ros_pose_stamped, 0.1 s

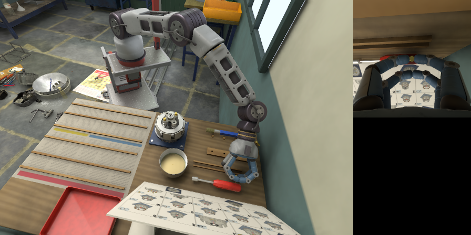R 1140 139 31, 61 -47 -64, 61 79 1, 7, tips 18 -12 130, 18 11 130, -18 7 130, -18 -6 130. Camera 1223 -175 626, -56 31 -77, 43 90 5
pose: {position: {x: 1.1399, y: 0.1386, z: 0.0305}, orientation: {x: 0.296, y: 0.857, z: -0.135, w: 0.399}}
gripper: {position: 0.0070}
thumb: {thumb_x: 0.0185, thumb_y: -0.0116, thumb_z: 0.1301}
index: {index_x: 0.0184, index_y: 0.0115, index_z: 0.1302}
middle: {middle_x: -0.0184, middle_y: 0.0068, middle_z: 0.1299}
ring: {ring_x: -0.0184, ring_y: -0.0062, ring_z: 0.1299}

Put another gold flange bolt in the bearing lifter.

pose: {position: {x: 1.1366, y: 0.1409, z: 0.0304}, orientation: {x: 0.297, y: 0.861, z: -0.131, w: 0.390}}
gripper: {position: 0.0000}
thumb: {thumb_x: 0.0185, thumb_y: -0.0104, thumb_z: 0.1296}
index: {index_x: 0.0184, index_y: 0.0080, index_z: 0.1284}
middle: {middle_x: -0.0184, middle_y: 0.0042, middle_z: 0.1287}
ring: {ring_x: -0.0184, ring_y: -0.0036, ring_z: 0.1281}
